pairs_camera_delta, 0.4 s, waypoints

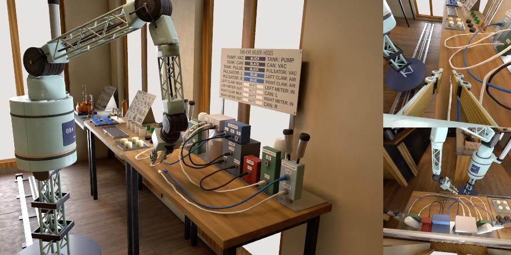R -173 157 1615, -31 53 79, 91 -8 40, 28. Base. Camera 639, 2 -97 -24

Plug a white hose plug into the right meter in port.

position x=+16 y=+51 z=+40 rotation rx=+0.0 ry=-0.5 rz=-0.1 | base forward=+0 left=+0 turn_left=+0.0
